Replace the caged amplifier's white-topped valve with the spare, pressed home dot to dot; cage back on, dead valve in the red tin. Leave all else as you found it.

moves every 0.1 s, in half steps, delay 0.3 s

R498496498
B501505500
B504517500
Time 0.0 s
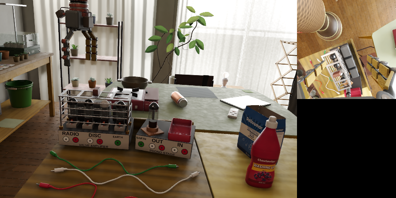C518 R446544473500600499535501594132e377404437

B507531500
R501502508 B508540500
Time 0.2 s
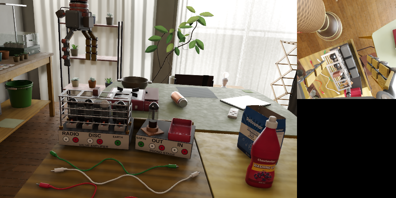C518 R446544473500600499535501594132e377404437

B508539500
B506529500
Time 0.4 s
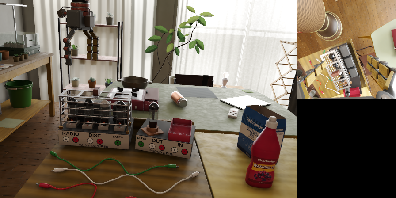C518 R448543475500600500535500594132e379404439

B503514500
hold
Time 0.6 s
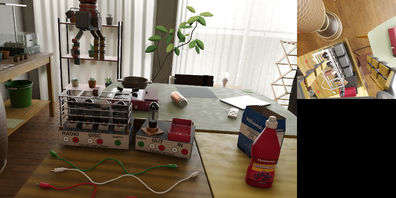C518 R453544484500600500535501594132e384404446

hold
hold
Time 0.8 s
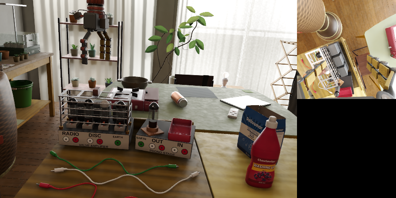C518 R457545490499600499535502594132e387404452

hold
hold
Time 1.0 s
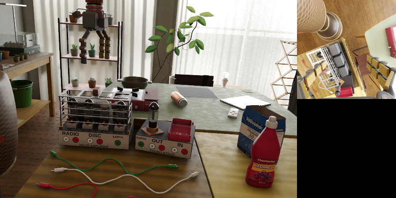C518 R455543488500600499535501594132e386404452

hold
hold
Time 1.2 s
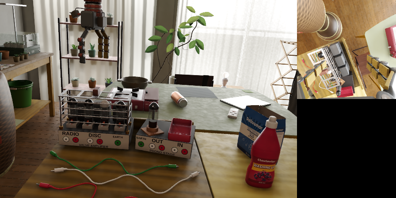C518 R455543488500600500535500594132e387404452

hold
hold
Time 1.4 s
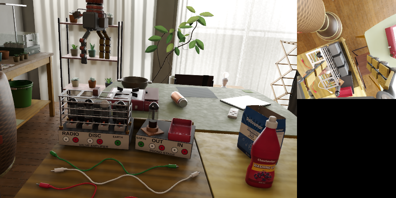C518 R456544489500600499535501594132e387404453

hold
R498496498500498500460
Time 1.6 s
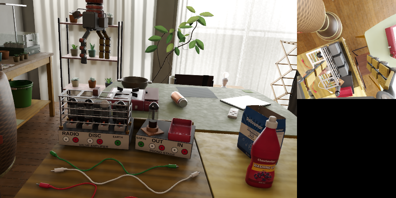C518 R456544489500600499535501594132e387404453

R499494488500488500460
R502488472502472500460
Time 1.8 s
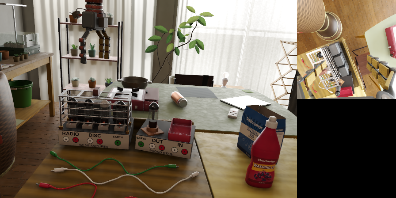C518 R456544489500600499535501594132e387404453

R506482450502448498500
R509476430500426498500
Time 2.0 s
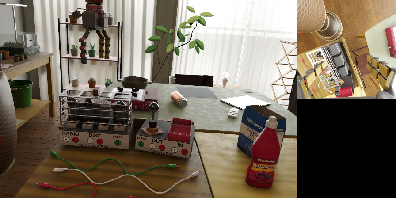C518 R456544488500600499534501594132e387404453

R512472417498412498500
R512472413498406500460
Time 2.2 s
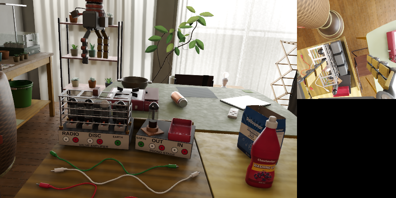C518 R456543485500600500521500598132e387404451

R512470411498404500460
R512472411498404500460
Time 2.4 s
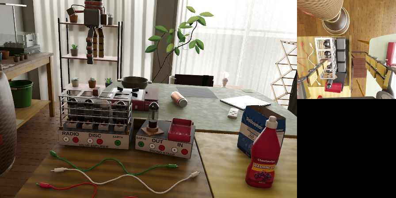C518 R457540477500600501492499600123e385402448

R514470413498404498460
R512472413498404498460
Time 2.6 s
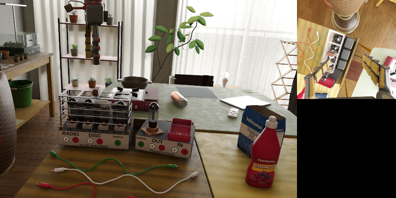C518 R459538468500600501459499591106e383401444

R512472415498408498460
R512474421496414500460
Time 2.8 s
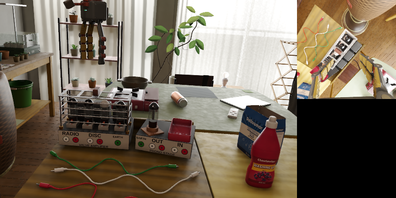C518 R460535459500600501431499572087e381400441

R508478440496434500467
R505486462498458500500
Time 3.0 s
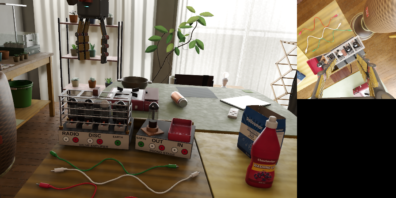C518 R462533450500600501410499544069e380400439

R499492482498480500500
R499494492
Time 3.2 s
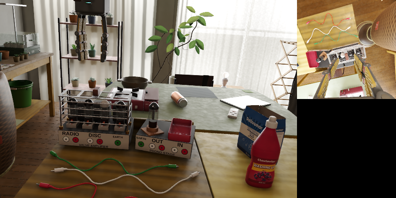C518 R463530443500600501401500517051e379399436

hold
hold
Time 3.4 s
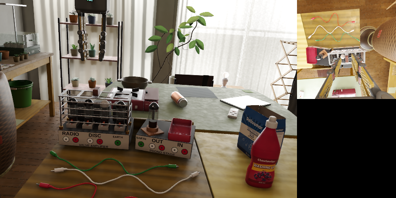C518 R464529440499600501400499505033e379399435

hold
hold
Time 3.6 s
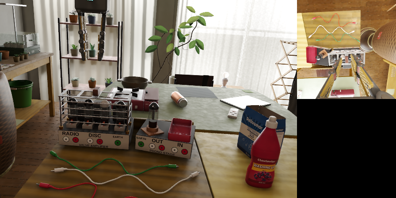C518 R464529439499600500400499503031e379399435

R496496498
R494494498
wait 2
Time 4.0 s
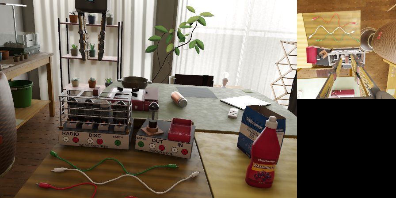C518 R464529439499600500400499504031e379399435

hold
hold
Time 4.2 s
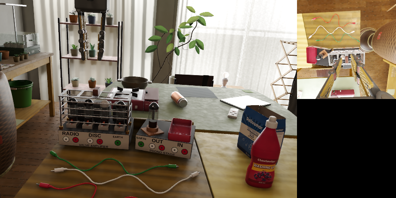C518 R464529439500600500400500504031e378399435

R497508508
R499522518
R500542532
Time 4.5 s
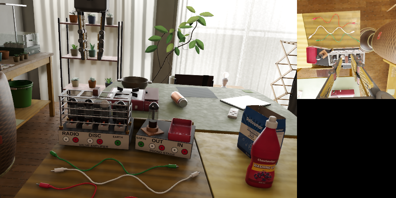C518 R464529439500600500400500504031e378399435

R501560544
R499574546
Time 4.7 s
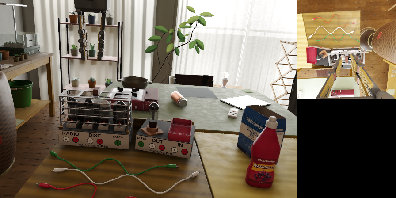C518 R464529440500600500400500504031e379399435

R499574538
R496558522
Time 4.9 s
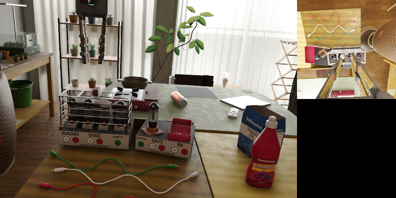C518 R464533443499600500400500504031e382400436

R495536508
R496514500
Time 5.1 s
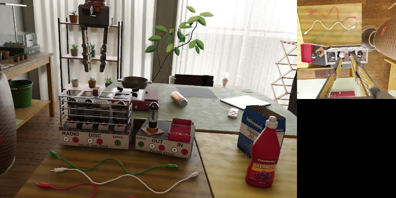C518 R464541448499600499400499504031e387403439

R496502498
hold
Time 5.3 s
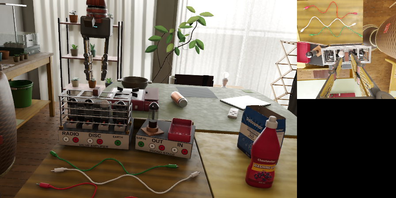C518 R465548451499600499400499504031e392405440

hold
R500506498
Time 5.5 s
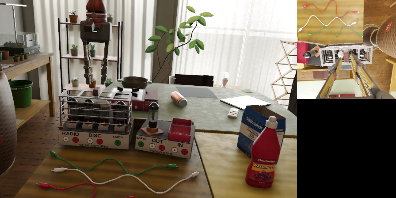C518 R464551451499600500400499504031e393406440

R500516498
R498528498
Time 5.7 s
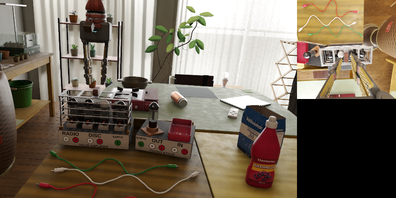C518 R464551451499600500400499504031e393406440

R498532500
R496528500
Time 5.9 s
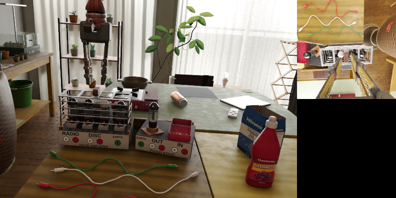C518 R464551451500600500400500504031e393406440

R498516500
R498506498
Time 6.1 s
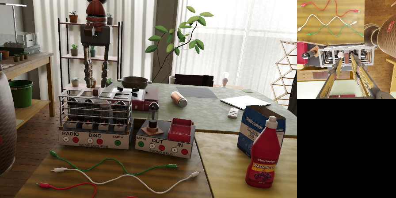C518 R465554451499600500400499504031e396407441

hold
hold
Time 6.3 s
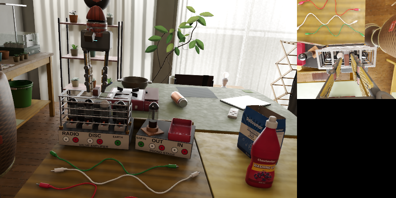C518 R464558451499600500400499504031e398409441

R496496500500500498468
hold
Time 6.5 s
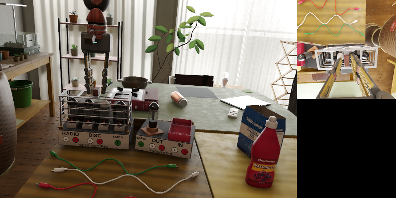C518 R465559451499600500400499504031e399409441

R498496500500500500500
hold
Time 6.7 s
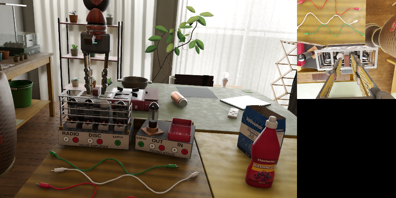C518 R465559451500600500400500504031e399409441

hold
hold
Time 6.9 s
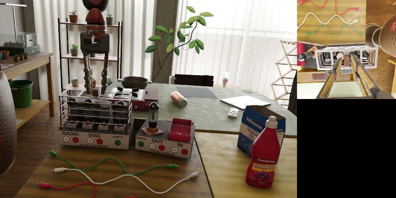C518 R464559451500600500400500504031e398409441

hold
hold
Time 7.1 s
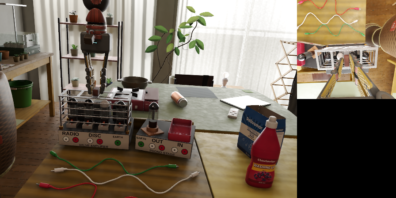C518 R465559451500600500400500504018e399409441

hold
hold
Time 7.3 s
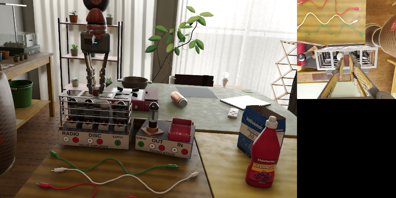C518 R465559451500600500400500504017e399409441

R496496498
R496486498
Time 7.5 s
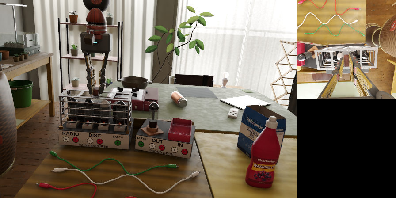C518 R465559451500600500400500503017e399409441

R496472498
R498448500
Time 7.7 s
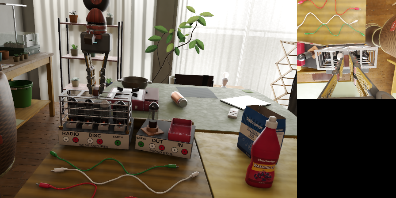C518 R465559451500600500400500503016e399409441

R498428498
R499408492
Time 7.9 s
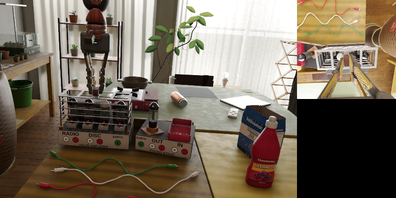C518 R464559451500600500400500504016e398409441

R499402480500498500500
R503414454500496500500
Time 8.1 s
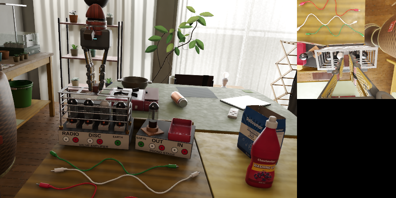C518 R464554451500600500400500504016e395407441

R505438428500494500500
R509474408500494500500
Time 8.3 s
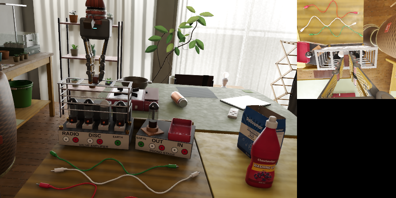C518 R464546450500600500400500504016e389404439

R509506404500494500500
R506548418498494500500
